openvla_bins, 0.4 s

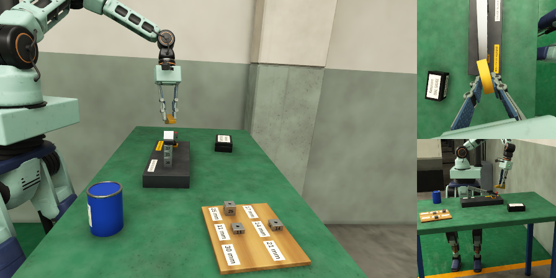R -150 -92 976, 4 100 4, -94 5 -34, 25. Base. Camera 343, 6 -96 -29

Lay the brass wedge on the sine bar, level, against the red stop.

143 140 83 111 177 139 29 128 128 128
